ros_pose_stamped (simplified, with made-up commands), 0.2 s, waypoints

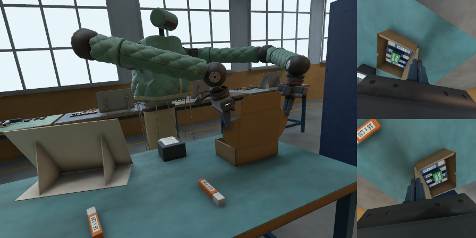R 837 -177 993, 1 26 -97, -91 40 10, 2. L 897 129 994, -9 -24 -97, 100 2 -9, 2. Base. Camera 1352 -714 1203, -83 51 -22, 54 84 -10
right_pose: {position: {x: 0.8366, y: -0.1771, z: 0.9927}, orientation: {x: -0.539, y: 0.832, z: 0.106, w: 0.074}}
right_gripper: {position: 0.0017}
left_pose: {position: {x: 0.8972, y: 0.1294, z: 0.9939}, orientation: {x: 0.691, y: 0.711, z: -0.118, w: 0.054}}
left_gripper: {position: 0.0017}
base: {forward: 0.0000, left: 0.0000, turn_left: 0.000}

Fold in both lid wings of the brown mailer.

right_pose: {position: {x: 0.8282, y: -0.1726, z: 0.9943}, orientation: {x: -0.469, y: 0.875, z: 0.092, w: 0.080}}
right_gripper: {position: 0.0003}
left_pose: {position: {x: 0.8871, y: 0.1289, z: 0.9946}, orientation: {x: 0.631, y: 0.766, z: -0.104, w: 0.064}}
left_gripper: {position: 0.0004}
